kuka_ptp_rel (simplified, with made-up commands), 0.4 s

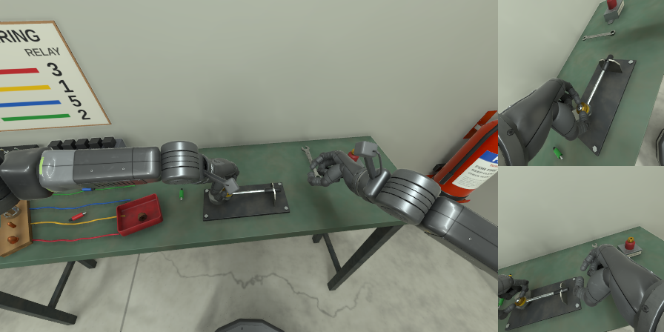R joints 35 57 -41 132 -147 56 -77, 455 -136 1002, 26 72 -64, 94 -34 0, 5, tips 17 33 106, 18 62 108, 7 44 74, -10 41 66, -21 39 59. L joints 84 42 -96 117 50 -60 58, 447 77 922, -1 -1 -100, -88 47 0, 8, tips 19 -31 106, 18 -63 107, 7 -45 64, -10 -42 57, -22 -41 52. Torso joints 313. Head 2 45. Camera 86 3 1405, 69 2 -72, 3 -100 0

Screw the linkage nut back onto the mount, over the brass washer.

R: PTP_REL {A1 -0.08, A2 -0.09, A3 -0.06, A4 -0.02, A5 -0.16, A6 0.01, A7 0.02}
R: GRIP(5.0)
L: PTP_REL {A1 -2.23, A2 -10.74, A3 1.79, A4 -1.04, A5 -5.36, A6 -29.20, A7 36.57}
L: GRIP(8.2)
L: SET_thumb({thumb_x -1.0, thumb_y -0.9, thumb_z 0.0})
L: SET_middle({middle_x 0.0, middle_y 0.0, middle_z 4.7})
L: SET_ring({ring_x 0.1, ring_y -0.1, ring_z 1.6})
L: SET_little({little_x -0.4, little_y -0.3, little_z 1.5})
